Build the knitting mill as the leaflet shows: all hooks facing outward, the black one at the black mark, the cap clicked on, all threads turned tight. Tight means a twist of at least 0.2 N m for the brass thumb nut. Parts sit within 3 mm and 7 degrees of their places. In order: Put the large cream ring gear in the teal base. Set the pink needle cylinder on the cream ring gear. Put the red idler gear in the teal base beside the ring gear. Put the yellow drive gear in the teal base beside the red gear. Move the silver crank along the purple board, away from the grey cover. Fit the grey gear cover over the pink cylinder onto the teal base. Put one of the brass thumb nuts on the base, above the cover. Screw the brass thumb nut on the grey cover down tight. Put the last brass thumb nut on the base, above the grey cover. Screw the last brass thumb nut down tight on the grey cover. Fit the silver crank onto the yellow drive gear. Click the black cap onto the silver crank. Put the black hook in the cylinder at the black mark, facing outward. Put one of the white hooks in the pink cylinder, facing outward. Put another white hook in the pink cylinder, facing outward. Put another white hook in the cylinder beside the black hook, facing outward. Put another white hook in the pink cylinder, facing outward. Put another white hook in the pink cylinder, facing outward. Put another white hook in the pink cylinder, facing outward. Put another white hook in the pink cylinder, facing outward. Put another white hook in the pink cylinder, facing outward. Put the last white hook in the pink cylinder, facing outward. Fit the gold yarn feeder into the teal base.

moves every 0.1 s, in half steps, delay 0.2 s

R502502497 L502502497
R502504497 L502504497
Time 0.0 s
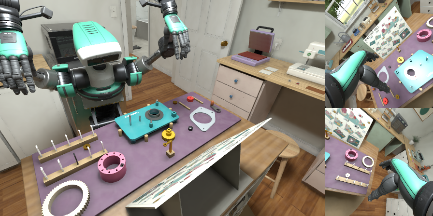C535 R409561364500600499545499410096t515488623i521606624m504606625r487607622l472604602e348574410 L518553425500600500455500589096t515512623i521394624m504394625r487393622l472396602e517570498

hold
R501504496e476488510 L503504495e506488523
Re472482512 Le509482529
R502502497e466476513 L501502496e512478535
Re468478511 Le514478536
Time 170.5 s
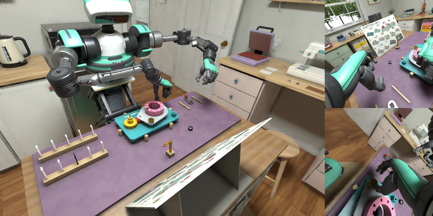C535 R507618439498600498568502573045t505517624i524577625m506577625r490540566l478539560e417580394 L557596442464588470477523595030t515484607i516422608m506457574r490460566l479461560e547567556

R512502528t508500501
R524502521t506505501
R533502513t504510500
R534504499t501514500
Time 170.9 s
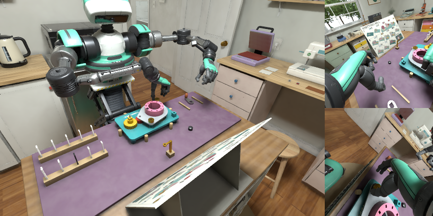C535 R506618444498600498568502573058t515504625i524577625m506577625r490540566l478539560e416580394 L557596443464588470477523595030t515484607i516422608m506457574r490460566l479461560e547567555

R532504485t496516499
R522504471t493513499
R514504461t491509499
R498504460t489501500
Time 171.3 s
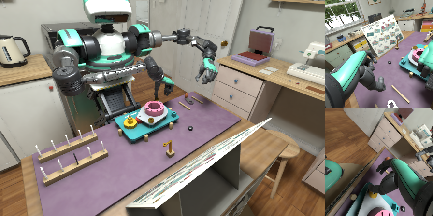C535 R511618445498600499569502573044t527517624i524577625m506577625r490540566l478539560e421580396 L557596443464588470477523595030t515484607i516422608m506457574r490460566l479461560e547567556

R485504465t488495501
R471504478t489490502
R469504488t493484502e461486483
R472496495t499480503
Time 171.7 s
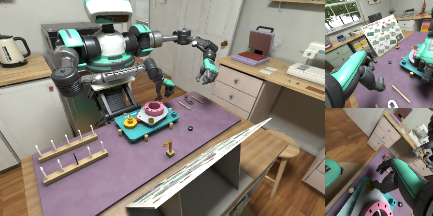C535 R510617440499600499568502573030t512532622i524577625m506577625r490540566l478539560e419580395 L558597443464588470477523595030t515484607i516422608m506457574r490460566l479461560e547567556

R476488493t504477503
R477488484t507476503
R483490476t509489501
R491496482t506502501
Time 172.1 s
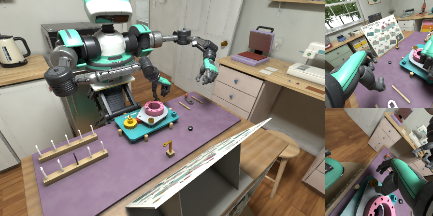C535 R505615439498600498568502573047t508515624i524577625m506577625r490540566l478539560e415579393 L557596443464588470477523595030t515484607i516422608m506457574r490460566l479461560e547567555

R500500490t504507500
hold
hold
hold
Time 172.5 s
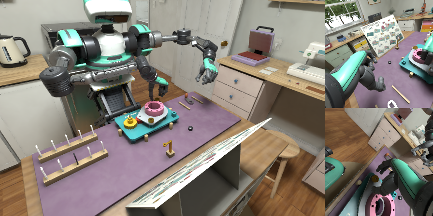C535 R503614436498600499568502573048t514514624i524577625m506577625r490540566l478539560e412579392 L557596443464588470477523595030t515484607i516422608m506457574r490460566l479461560e547567555

hold
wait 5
R502502497501456498500t500504500i500495500m500496500
R503502495499412497500
R505506496501388498500t500504500i500496500
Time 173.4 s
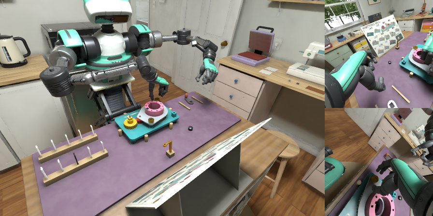C535 R503614436498600498567502574046t515516624i524577625m506577625r490540566l478539560e412579392 L557596443464588470477523595030t515484607i516422608m506457574r490460566l479461560e547567556

R507510497500386500500i500499500m500499500e583490538
R507512497499384502500t501509499i500496499m500496499r500500498l501501499e588480546
R507512497497384501500t501500500i500499500m500499500r501500500l501500500e584462550
R506518499499384502500t501506499i500497499m500496499r500500499l500500499e578444553
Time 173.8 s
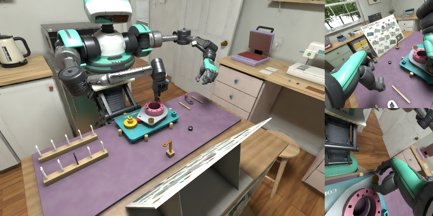C535 R503615436501600499498501600037t515520624i524572625m506573625r490540566l478539560e426581398 L557596443464588470477523595030t515484607i516422608m506457574r490460566l479461560e547567556

R507518497499390502500t500497501i500502501m500502501r500500501l500500501e564432551
R507514497499428502500e535450531
R507506497499470502500t499497501
Ri500501500
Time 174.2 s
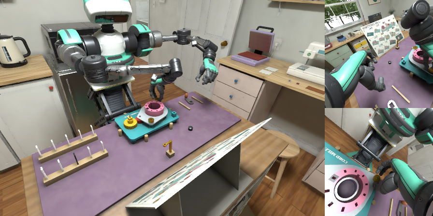C535 R503617436501600500430501571032t516524624i524571625m506571625r490540565l479539559e443572410 L557596443464588470477523595030t515484607i516422608m506457574r490460566l479461560e547567556

hold
R505504496
hold
hold
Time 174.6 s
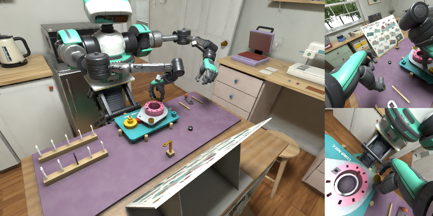C535 R503617436500600499426501567036t515521625i524572626m506572625r490540566l479539560e445570412 L557596443464588470477523595030t515484607i516422608m506457574r490460566l479461560e547567556

R507504497
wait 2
R507504497t500507500i500494500m500494500
Rt500512500i500488500m500488500
Rt500505499i500497499m500498499l500500499
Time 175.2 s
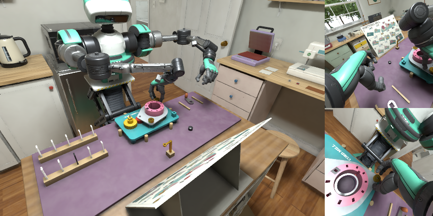C535 R503617436500600499426501567036t515522625i524572626m506572625r490540566l479539560e445570413 L557596443464588470477523595030t515484607i516422608m506457574r490460566l479461560e547567556

R505504496t501514496i499493498m500494497r500500498l500500498
Rt502522492i498491496m500491495r500500497l501500497
Rt503528489i498487496m499487495
Rt503526490m499489496r500500497l501501497
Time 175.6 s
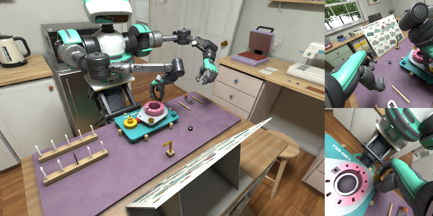C535 R503618436500600499426501567020t515530624i523565625m506565624r490540565l478539559e445570413 L557596443464588470477523595030t515484607i516422608m506457574r490460566l479461560e547567556

Rr500500497
Rl500500498
Rr500500497l500500498
Rt502525490l500500498
R506502499500504500500
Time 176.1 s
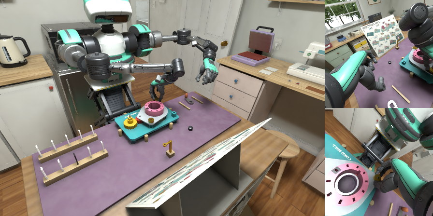C535 R503618436500600499426501567018t515531624i523564624m505564624r490540560l479540555e445570413 L557596443464588470477523595030t515484607i516422608m506457574r490460566l479461560e547567556

R506502499500532500500r500501497l500501498
R507502500500564500500
R507502500500584500500e433496439
R507502500501584498500
R507502500503556499500t505524491r499501499l500501499
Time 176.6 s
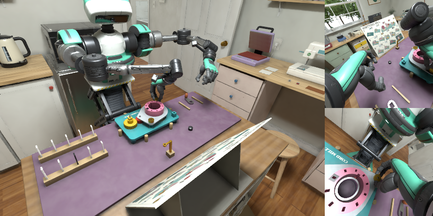C535 R503618436500600498441501581018t514531623i523564624m505564624r490541557l479541552e442571409 L557596443464588470477523595030t515484607i516422608m506457574r490460566l479461560e547567555

hold
hold
Rt508524491r500502499
hold
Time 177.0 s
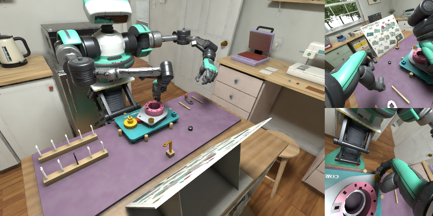C535 R503618436499600499478501597017t511532623i524563624m505564624r490542556l478542551e434572402 L557596442464588470477523595030t515484607i516422608m506457574r490460566l479461560e547567556

R509502501498516499500
R510502500500546500500e451484469
R508502498500570500500t508525491
R507502497500580500500
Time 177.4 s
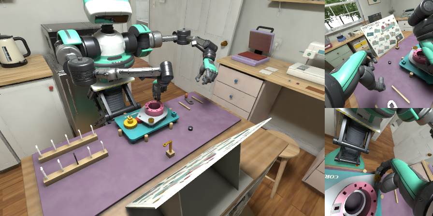C535 R503618436499600499481501598017t512532623i524563624m505563624r490543555l478542551e433572402 L557596443464588470477523595030t515484607i516422608m506457574r490460566l479461560e547567556

R508502498501566498500
R508500498501536498500t511524491i497489496
hold
Rt512525491i498487496
